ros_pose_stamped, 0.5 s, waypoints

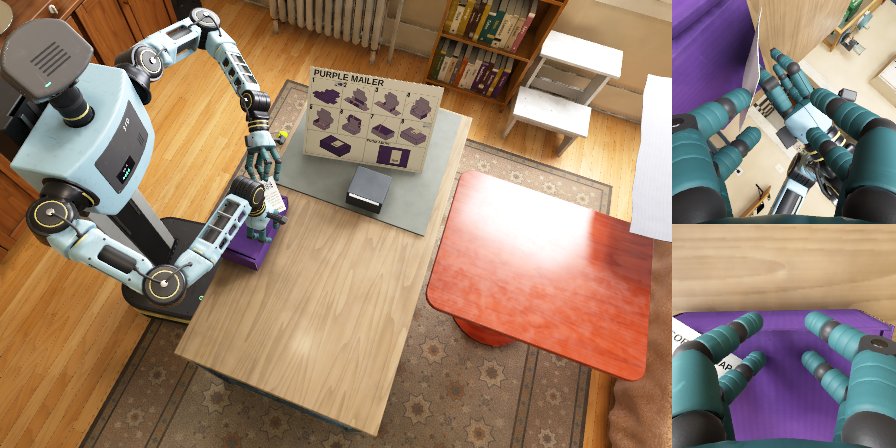R 449 -20 881, 14 -2 -99, -17 -99 0, 32, tips 18 -24 131, 19 24 131, -19 23 131, -19 -24 131. L 418 107 970, 31 -83 -46, 70 -13 70, 44, tips 19 28 131, 19 -33 130, -19 -28 131, -19 28 131. Base. Camera 702 -524 2094, -4 43 -90, 98 20 5
right_pose: {position: {x: 0.4486, y: -0.0196, z: 0.8814}, orientation: {x: 0.994, y: -0.085, z: 0.071, w: 0.006}}
right_gripper: {position: 0.0315}
right_thumb: {thumb_x: 0.0184, thumb_y: -0.0237, thumb_z: 0.1312}
right_index: {index_x: 0.0186, index_y: 0.0240, index_z: 0.1311}
right_middle: {middle_x: -0.0186, middle_y: 0.0235, middle_z: 0.1308}
right_ring: {ring_x: -0.0186, ring_y: -0.0239, ring_z: 0.1309}
left_pose: {position: {x: 0.4180, y: 0.1069, z: 0.9698}, orientation: {x: 0.746, y: 0.417, z: -0.076, w: 0.513}}
left_gripper: {position: 0.0445}
left_thumb: {thumb_x: 0.0187, thumb_y: 0.0278, thumb_z: 0.1310}
left_index: {index_x: 0.0186, index_y: -0.0329, index_z: 0.1302}
left_middle: {middle_x: -0.0186, middle_y: -0.0281, middle_z: 0.1310}
left_ring: {ring_x: -0.0186, ring_y: 0.0276, ring_z: 0.1308}
base: {forward: 0.0000, left: 0.0000, turn_left: 0.000}

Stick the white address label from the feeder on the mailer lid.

right_pose: {position: {x: 0.4287, y: -0.0159, z: 0.8785}, orientation: {x: 0.994, y: -0.085, z: 0.071, w: 0.007}}
right_gripper: {position: 0.0324}
right_thumb: {thumb_x: 0.0184, thumb_y: -0.0245, thumb_z: 0.1317}
right_index: {index_x: 0.0186, index_y: 0.0244, index_z: 0.1312}
right_middle: {middle_x: -0.0186, middle_y: 0.0244, middle_z: 0.1306}
right_ring: {ring_x: -0.0186, ring_y: -0.0243, ring_z: 0.1314}
left_pose: {position: {x: 0.4360, y: 0.1373, z: 0.9804}, orientation: {x: 0.745, y: 0.414, z: -0.076, w: 0.518}}
left_gripper: {position: 0.0388}
left_thumb: {thumb_x: 0.0187, thumb_y: 0.0277, thumb_z: 0.1310}
left_index: {index_x: 0.0186, index_y: -0.0276, index_z: 0.1307}
left_middle: {middle_x: -0.0186, middle_y: -0.0281, middle_z: 0.1309}
left_ring: {ring_x: -0.0186, ring_y: 0.0277, ring_z: 0.1308}
base: {forward: -0.0001, left: 0.0000, turn_left: 0.000}
